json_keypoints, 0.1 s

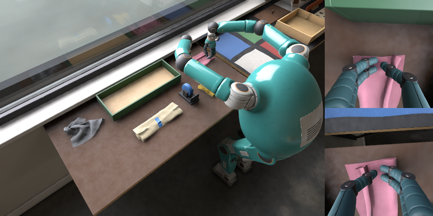R 613 -135 23, -2 1 -100, -100 -3 2, 6, tips 0 -12 145, 12 11 147, -12 11 147. L 614 90 22, -3 -1 -100, 100 3 -3, 6, tips 0 12 145, 12 -11 147, -12 -11 147. Base. Camera -252 902 1119, 49 -34 -80, -59 -80 -2
{"right": {"points": [614.9, -135.8, 143.2, 625.5, -134.5, 23.0, 599.9, -135.3, 23.5], "thumb": [0.0, -11.9, 145.4], "index": [11.5, 10.8, 146.8], "middle": [-11.5, 10.9, 146.7]}, "left": {"points": [617.4, 91.1, 142.3, 627.1, 90.0, 22.0, 601.4, 89.3, 22.7], "thumb": [0.0, 12.0, 145.4], "index": [11.5, -10.7, 146.8], "middle": [-11.5, -10.9, 146.8]}, "base": [0.0, 0.0, 0.000]}

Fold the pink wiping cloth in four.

{"right": {"points": [614.7, -135.9, 142.7, 625.7, -134.6, 22.5, 599.6, -135.4, 22.9], "thumb": [0.0, -11.8, 145.4], "index": [11.5, 11.1, 146.9], "middle": [-11.5, 11.3, 146.9]}, "left": {"points": [617.3, 91.0, 141.3, 627.0, 90.0, 21.0, 601.6, 89.3, 21.7], "thumb": [0.0, 11.8, 145.9], "index": [11.5, -10.8, 147.2], "middle": [-11.5, -10.8, 146.8]}, "base": [0.1, 0.0, 0.000]}
